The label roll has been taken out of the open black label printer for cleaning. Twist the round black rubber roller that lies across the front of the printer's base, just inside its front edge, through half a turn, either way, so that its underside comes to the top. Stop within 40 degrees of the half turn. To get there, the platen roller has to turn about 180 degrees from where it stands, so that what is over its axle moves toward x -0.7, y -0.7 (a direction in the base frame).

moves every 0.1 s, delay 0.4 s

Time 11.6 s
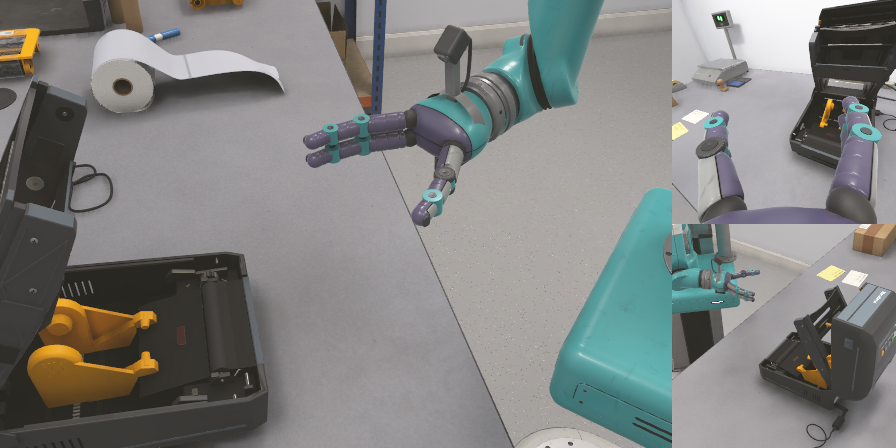C541 R506591362425507434435504576106t500437622i510562623m490562623e562523391

hold
Rt500506503i500497501m500497501
Rt500527508i500483506m500483506
Rt500555507i500465509m500465509
Rt500576493i500455506m500455506
Rt500573478i500459502m500459502
Rt500548478
Rt500518489i500493500m500493500
Rt500507495i500493499m500493499
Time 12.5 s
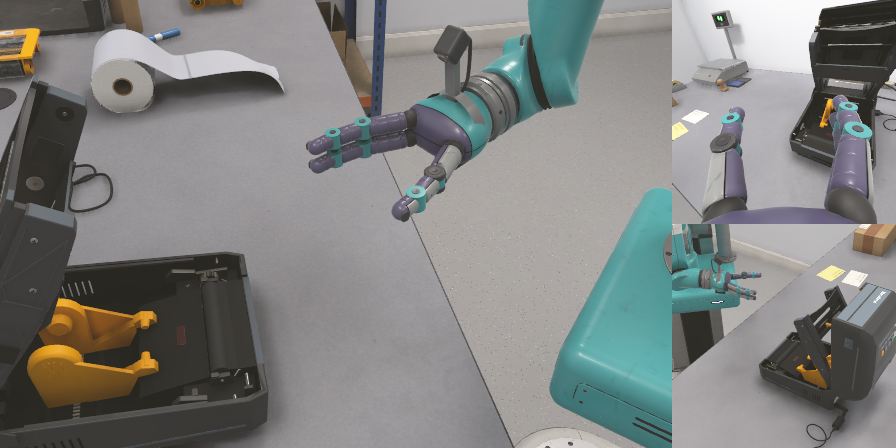C541 R506591362425507435435504576073t500461630i510548629m490548629e562523391

Rt500504497i500487492m500487492
Rt500493501i500484477m500484477
Rt500489500i500491464m500491464
Rt500484501i500496467m500496467
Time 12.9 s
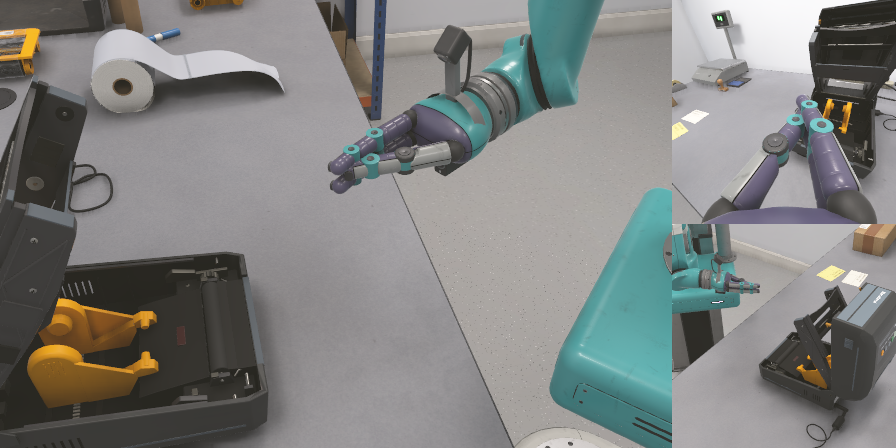C541 R506591362425507435435504576000t500518620i510520632m490520632e562523391

Rt500485503i500500478m500500478
Rt500482509i500501485m500501485
Rt500481512i500499488m500499488
Ri500499489m500499489
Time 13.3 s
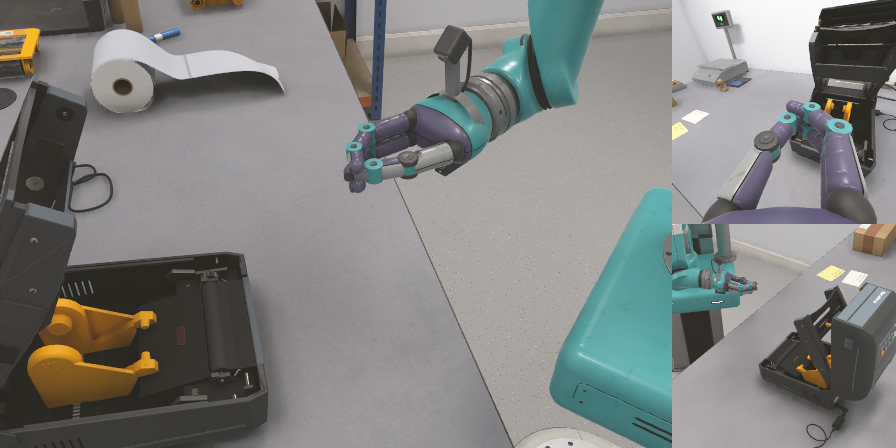C541 R506591362425507435435504576000t500516619i510507615m490507615e562523391

R496502500501501498500t500483513
R491506501503502495500t500481514
R485512501506504491500t500481515i500498491m500498491
R479516501509505488500
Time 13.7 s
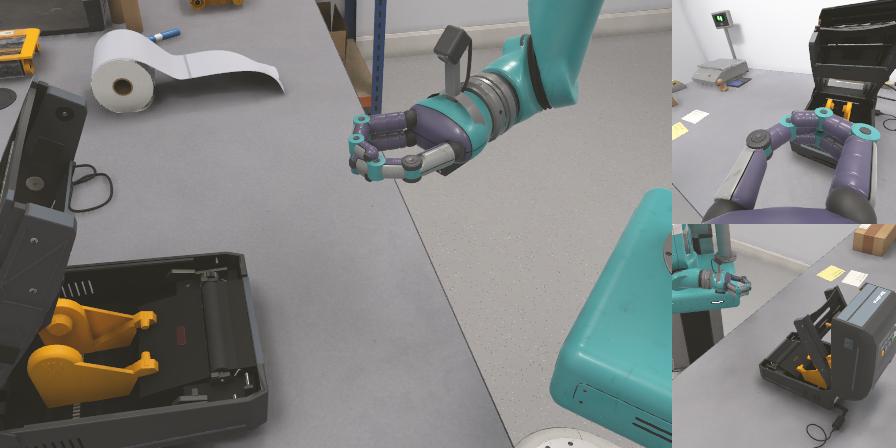C541 R506591362425507435435504576000t500522605i510513602m490513602e562523391

R476519501510506486500
R476520501510506485500i500498491m500498491
R477520501510507485500t500480516
R477521501511507486500i500499491m500499491
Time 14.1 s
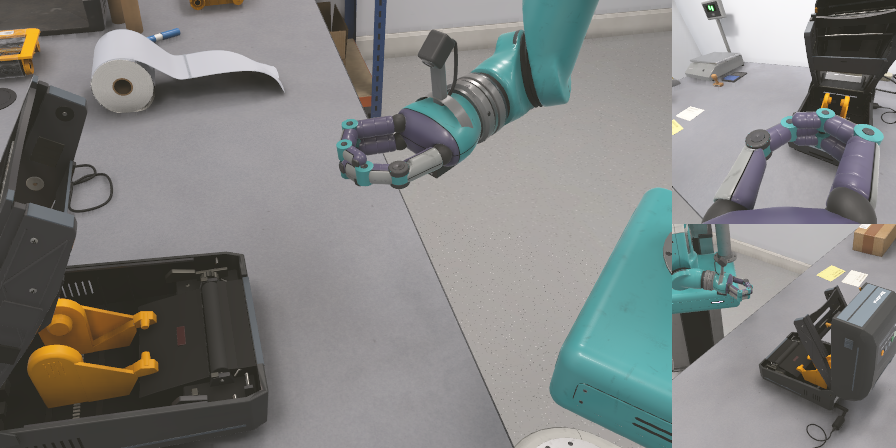C541 R503594363424515437437505578000t500523603i510513600m490513600e562522389

R477521501511507486500
R477522501511506485500
R477522500510506485500i500499492m500499492
R478523500510507485500i500500492m500500492
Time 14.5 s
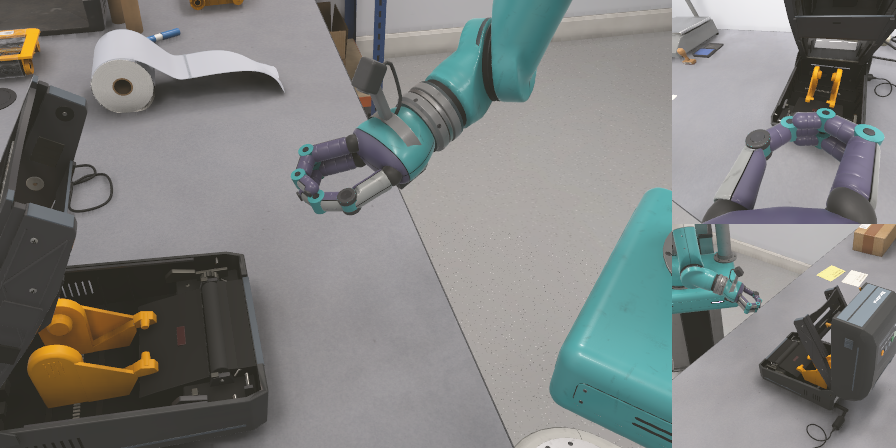C541 R493603363425538447445507583000t500523603i510513600m490513600e561521384

R480522500510506486500t500486509i500499496m500499496
R482520500509505488500t500492505
R485515500507504491500t500495504i500498499m500498499
R489511500506504493500i500498500
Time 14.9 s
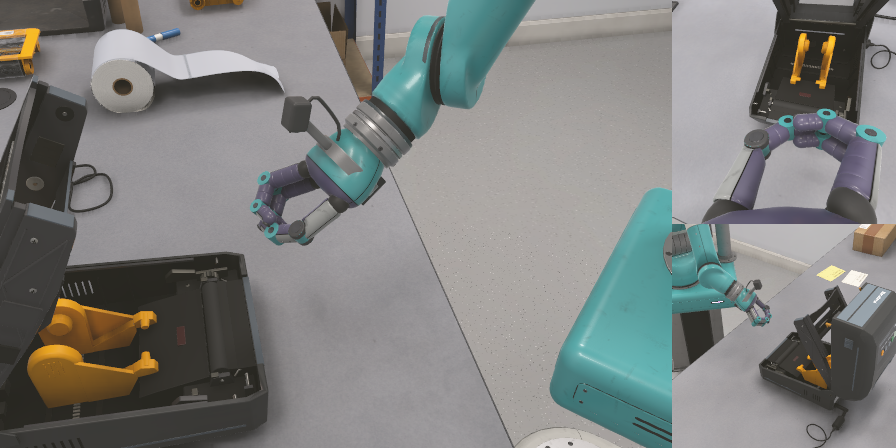C541 R483613364431560460453505588000t500514612i510513595m490513595e557523379

R494506500m500498500
hold
Rt500501500i500499500
R500500500
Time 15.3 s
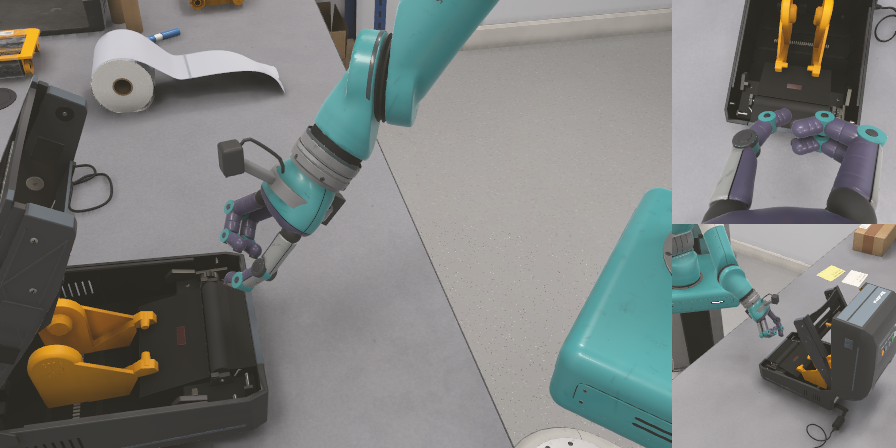C541 R475621364440576473460502592000t500500622i510512591m490512591e551527375

hold
R494508500i500499500m500499500
R486521499
R485525499
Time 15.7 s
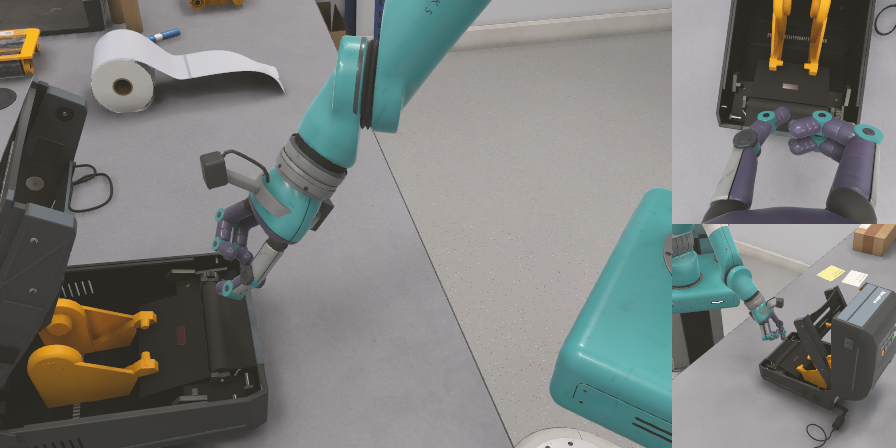C541 R474623364442578476462500593000t500499623i510511591m490510591e549528374

R492519500
R499512500
R500510500
R501507500
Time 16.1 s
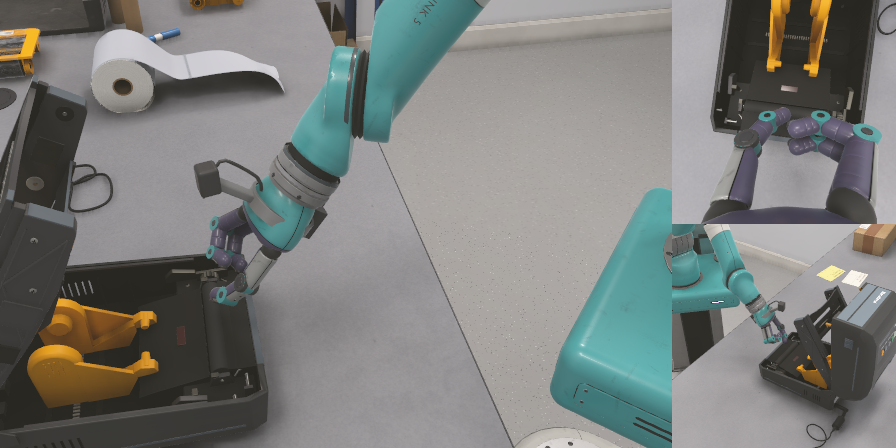C541 R471627364442578476462500593000t500499623i510510591m490510591e546532374

R503503501
R505501502
R506501503
R507502503
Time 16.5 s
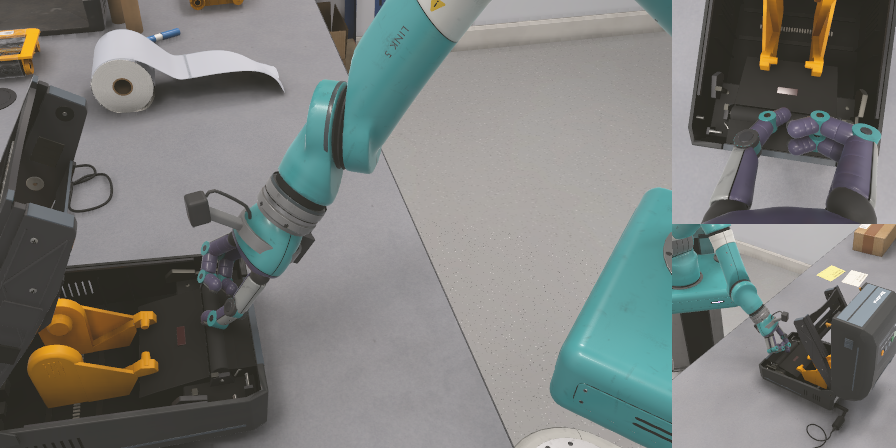C541 R469633364442578476462500593000t500500623i510509591m490509591e541536374

R508503503
R506502502
R501498501
R497495500
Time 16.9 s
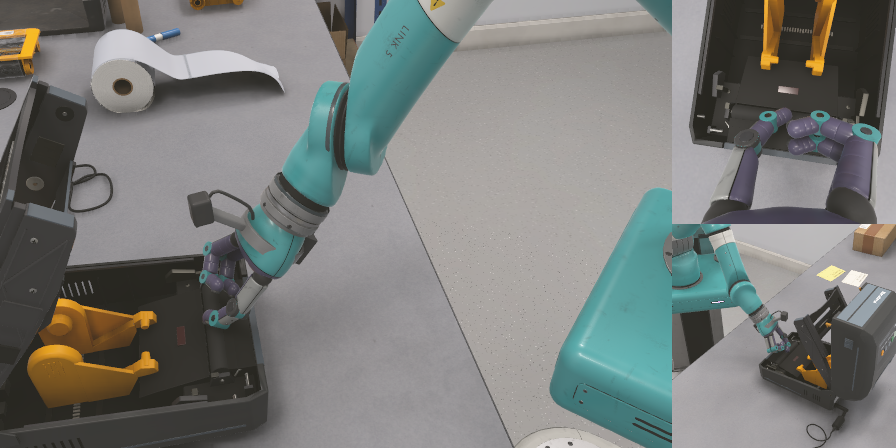C541 R470633364442578476462500593000t500500622i510509591m490509591e542536374

R495495499
R494499499
R494503498
R495505499
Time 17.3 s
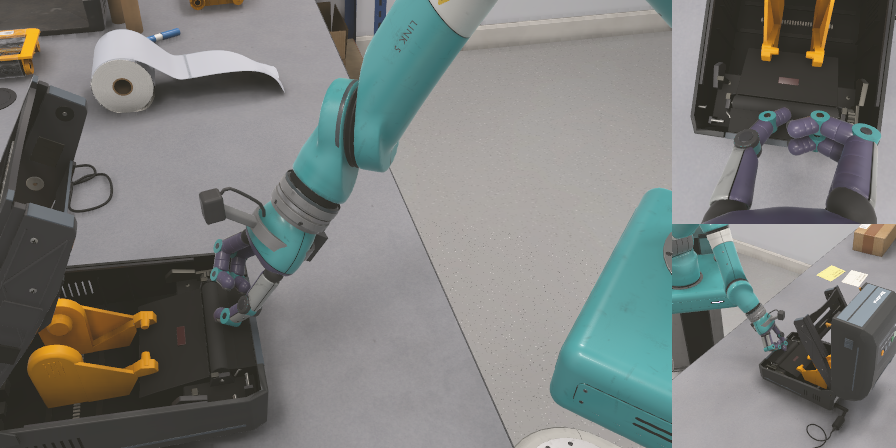C541 R472632364442578476462500593000t500500623i510509591m490509591e543535374

R498508500
R500506501
R503503501
R505502502
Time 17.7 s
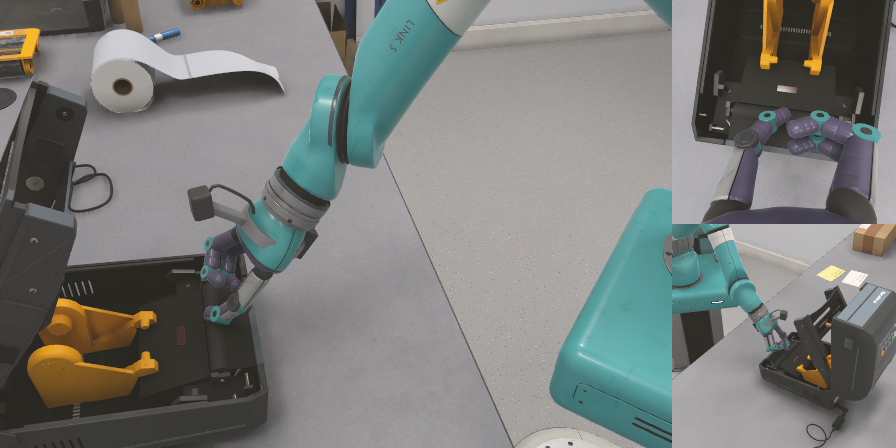C541 R470632364442578476462500593000t500499623i510509591m490509591e542535374

R506501502
R507502502
R508503503
hold
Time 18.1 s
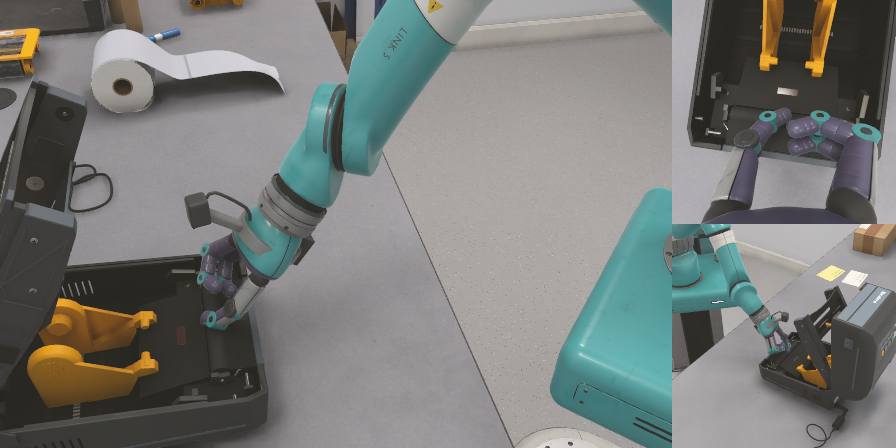C541 R469633364442578476462500593000t500500622i510509591m490509591e542536374

R502504501
R499503500
hold
hold
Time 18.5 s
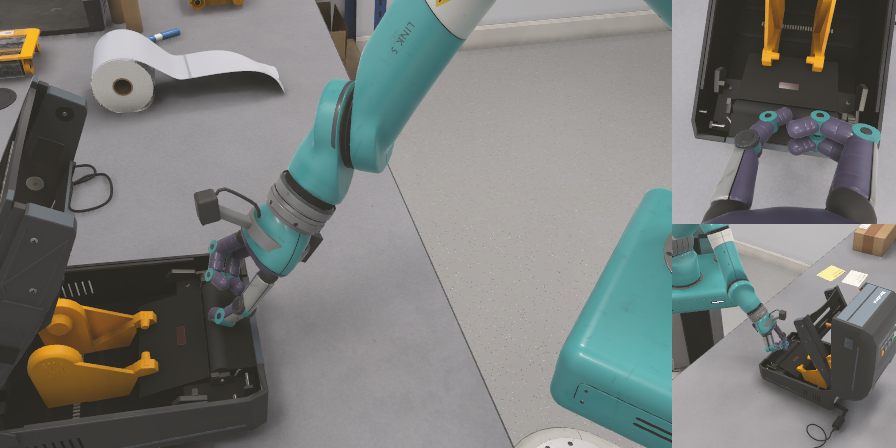C541 R472632364442578476462500593000t500500622i510509591m490509591e543535374

R499500500
R499496500
R501488501
R505480502
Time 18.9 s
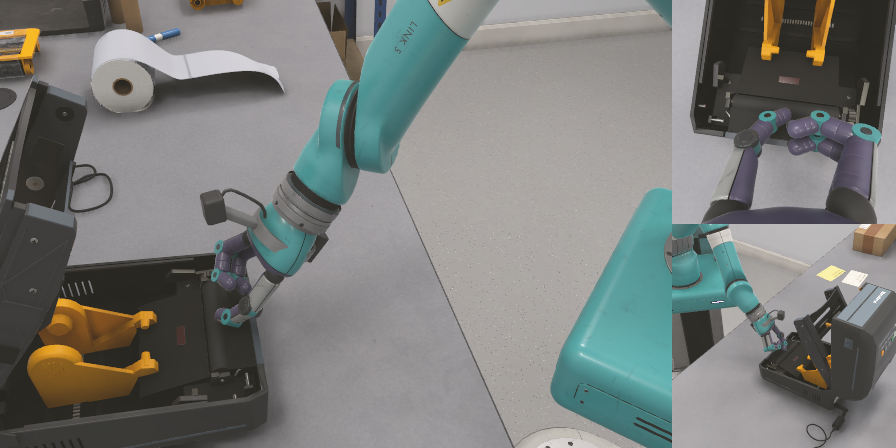C541 R473633364442578476462500593000t500500622i510509591m490509591e543535374

R513472503
R520466504
R526463505
R529464507500500499500
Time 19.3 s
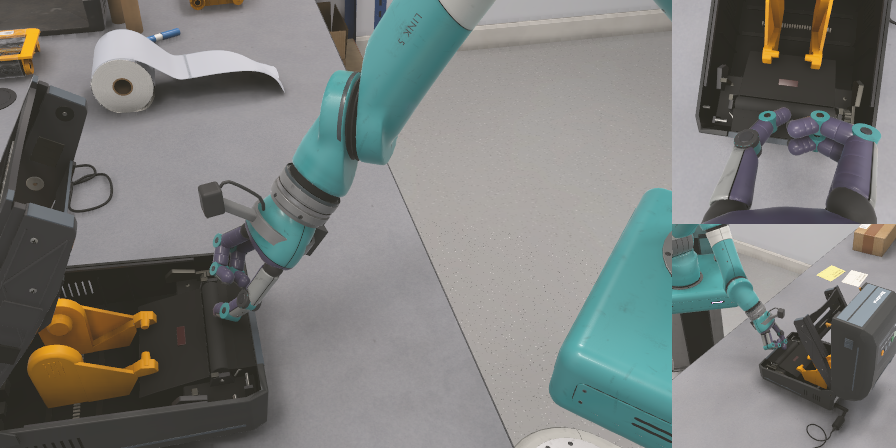C541 R473630365442578476462500593000t500500623i510509591m490509591e544533374

R527471506
R521480504
R512490503
hold
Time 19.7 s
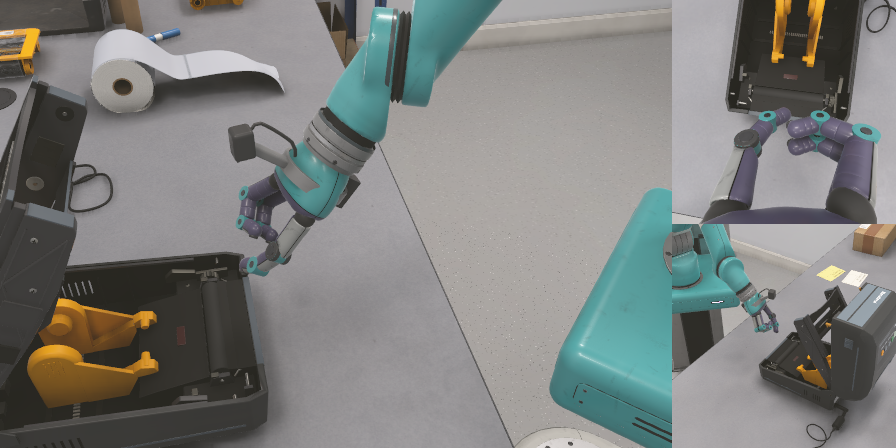C541 R481616366442578476462500593000t500499623i510509591m490509591e556524374

R501500500
hold
hold
Rt500496502i500501505m500501505
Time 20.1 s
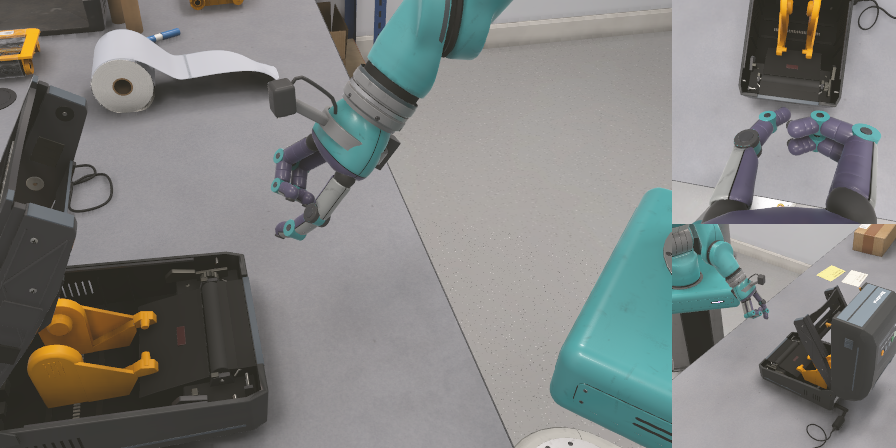C541 R489608368442578477462500593000t500499623i510509591m490509591e567517374

Rt500480506i500509520m500509520
Rt500457505i500531532m500531532
Rt500446498i500545526m500545526
Rt500456494i500540513m500540513
hold
